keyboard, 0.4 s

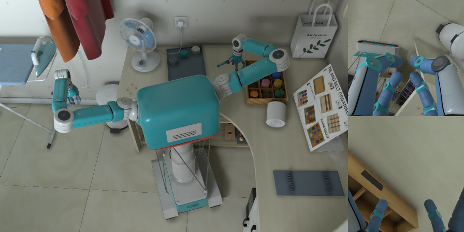R 282 1498 1423, -9 99 -8, 2 8 100, 126, tips 0 -105 99, 104 0 100, 0 49 123, -50 0 124. L -678 1423 1156, 0 100 -1, -92 0 39, 20, tips 0 17 123, 17 0 123, 0 -17 123, -17 0 123. Base. Camera 1621, -6 81 58, 100 7 0

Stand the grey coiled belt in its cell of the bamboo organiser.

R> a77 f4 w41 e15 L> x1 B 1 0 0.0
